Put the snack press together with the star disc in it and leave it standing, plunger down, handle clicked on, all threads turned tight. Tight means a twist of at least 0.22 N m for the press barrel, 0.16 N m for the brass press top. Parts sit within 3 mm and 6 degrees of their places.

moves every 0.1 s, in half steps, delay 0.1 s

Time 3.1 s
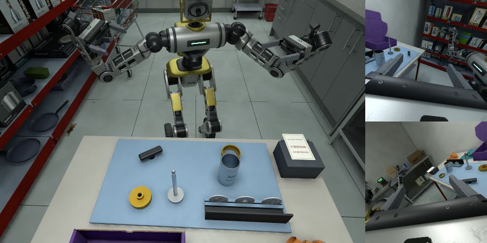C545 R437587443587510452451533419110e398650491 L583600438403507476476503597110e627652496

hold
R500494500 L500494500
R500480500e500480500 L500480500e500480500
R500464500e500464500 L500464500e500464500
R500454502e500454500 L500454500e500454500
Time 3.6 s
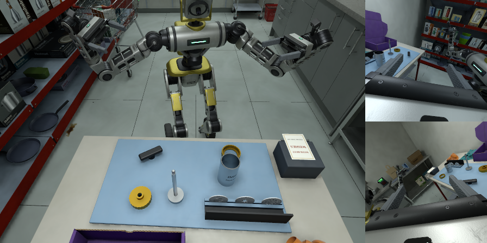C545 R437583443587510452451533419110e398646491 L583595438403507476476503597110e627648495

R500454500e498454500 L500454500e500454498
R500458500e500458500 L500458500e500458500
R500472500e504472500 L500472500e500470504
hold
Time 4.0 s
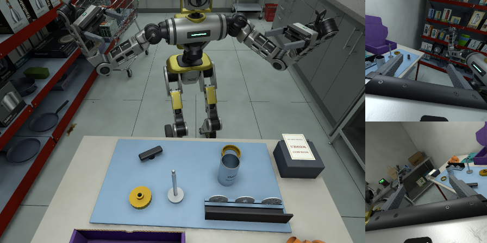C545 R437574443587510452451533419110e398637491 L583587438403507476476503597110e627639496

hold
hold
hold
hold
B502500500
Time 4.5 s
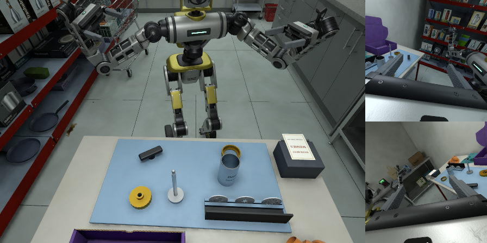C545 R437574443587510452451533419110e398637491 L583587438403507476476503597110e627639496

B509500500
B522500500
B536500501
B548500501
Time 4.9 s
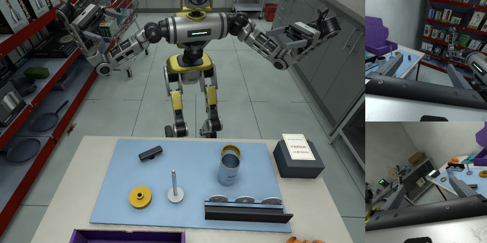C545 R438574437587510452451532419110e399637483 L584587432403507476476503597110e629639487

B556500501
B560500501
B561500501
B560500501
